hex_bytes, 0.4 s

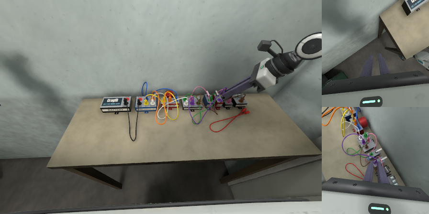R 294 356 380, -39 88 27, 57 0 82, 14. L -561 288 255, 7 99 16, 92 0 -39, 21. Base. Head -2 50. Camera 1336, 0 76 65, 100 0 0

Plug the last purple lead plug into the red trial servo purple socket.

7FC88C8E6800800800FFF800800800800800800D61800800800800800
